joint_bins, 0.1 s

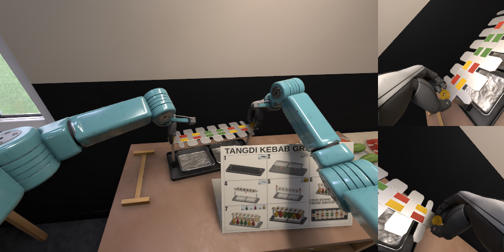R joints 64 30 -24 70 32 -82 13, 662 -346 179, -1 -1 -100, 100 -8 -1, 26, tips 15 26 124, 24 67 125, 6 68 125. L joints 90 12 -83 78 49 -78 66, 606 13 180, 0 0 -100, -100 3 0, 27, tips 15 -26 124, 24 -68 126, 6 -68 125. Torso joints 312. Base. Head -6 36. Camera 153 -9 563, 80 -8 -59, -10 -99 0

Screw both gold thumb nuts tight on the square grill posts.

136 128 129 107 153 128 79 46 128 130 128 128 126 128 128 126 128 130 115 126 112 127 110 156 48 128 126 128 128 130 128 128 130 128 128 128 128 128 128 128
